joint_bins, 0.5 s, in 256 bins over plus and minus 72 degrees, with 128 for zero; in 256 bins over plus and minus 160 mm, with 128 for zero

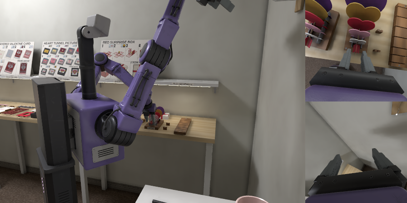R joints 156 14 72 25 68 104 -1, 547 -277 673, 89 -11 -44, -25 -93 -27, 94. L joints 145 24 41 122 76 77 96, 478 169 71, 39 31 -87, 62 -78 0, 32. Torso joints 561. Base. Camera -241 -913 496, 55 80 -23, 83 -56 0

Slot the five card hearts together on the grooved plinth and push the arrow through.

128 128 128 127 128 128 128 255 138 128 137 130 138 139 121 255 128 128 128 128
